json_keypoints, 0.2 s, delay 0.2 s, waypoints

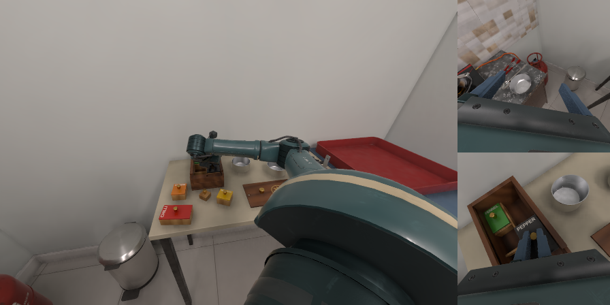R 516 -466 91, 28 -57 -77, -90 -45 0, 14. L 316 372 404, 86 11 -50, -11 -92 -38, 110. Base. Head -50 31. Camera 87 -69 495, 55 -66 -51, -77 -64 0
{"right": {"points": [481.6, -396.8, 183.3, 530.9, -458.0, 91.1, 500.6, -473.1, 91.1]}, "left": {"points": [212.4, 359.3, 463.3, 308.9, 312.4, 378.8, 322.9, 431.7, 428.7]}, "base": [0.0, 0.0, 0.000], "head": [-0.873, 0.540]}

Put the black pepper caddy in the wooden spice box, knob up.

{"right": {"points": [480.8, -396.8, 174.8, 524.5, -460.9, 82.7, 506.6, -470.0, 82.7]}, "left": {"points": [212.3, 359.4, 463.2, 308.8, 312.5, 378.8, 322.8, 431.7, 428.7]}, "base": [0.5, 0.4, 0.000], "head": [-0.879, 0.542]}
